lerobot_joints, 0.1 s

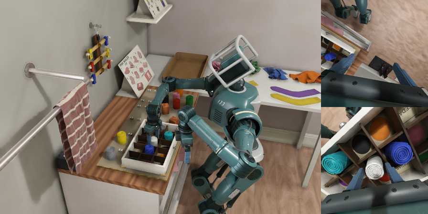R joints 84 18 -89 88 -95 89 -67, 471 -30 82, 0 0 -100, 69 72 0, 61. L joints 112 72 -82 115 -69 113 -132, 351 328 290, -1 -1 -100, 0 100 -1, 110. Torso joints 372. Base. Camera 561 1368 1210, -8 -84 -54, -100 9 0
{"right_j1.pos": 84.2, "right_j2.pos": 17.8, "right_j3.pos": -89.0, "right_j4.pos": 87.7, "right_j5.pos": -95.3, "right_j6.pos": 89.2, "right_j7.pos": -66.6, "right_grip.pos": 56, "left_j1.pos": 112.2, "left_j2.pos": 71.9, "left_j3.pos": -81.5, "left_j4.pos": 114.8, "left_j5.pos": -69.4, "left_j6.pos": 113.5, "left_j7.pos": -132.1, "left_grip.pos": 100, "t1.pos": 371.8, "forward.pos": 0.0, "left.pos": 0.0, "turn_left.pos": 0.0}

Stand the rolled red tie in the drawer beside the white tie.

{"right_j1.pos": 86.4, "right_j2.pos": 18.8, "right_j3.pos": -87.4, "right_j4.pos": 89.1, "right_j5.pos": -93.2, "right_j6.pos": 91.5, "right_j7.pos": -66.3, "right_grip.pos": 56, "left_j1.pos": 112.2, "left_j2.pos": 71.9, "left_j3.pos": -81.5, "left_j4.pos": 114.8, "left_j5.pos": -69.4, "left_j6.pos": 113.5, "left_j7.pos": -132.1, "left_grip.pos": 100, "t1.pos": 371.8, "forward.pos": 0.0, "left.pos": 0.0, "turn_left.pos": 0.0}
